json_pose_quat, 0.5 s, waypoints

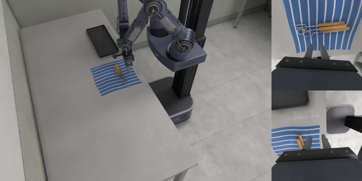R 371 -76 93, 0 0 -100, -100 -1 0, 34. L 411 71 69, 0 0 -100, -14 -99 0, 26. Base. Camera 753 1098 1195, -22 -57 -79, -92 38 -2
{"right": {"position": [0.371, -0.076, 0.093], "rotation": [0.001, 0.710, -0.705, 0.000], "gripper": 0.034}, "left": {"position": [0.411, 0.071, 0.069], "rotation": [0.002, 0.998, -0.069, 0.001], "gripper": 0.026}, "base": [0.000, 0.000, 0.000]}

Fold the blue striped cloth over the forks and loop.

{"right": {"position": [0.364, -0.034, 0.057], "rotation": [-0.002, 0.707, -0.707, 0.000]}, "left": {"position": [0.386, 0.094, 0.063], "rotation": [0.001, 0.908, -0.419, 0.001], "gripper": 0.031}}
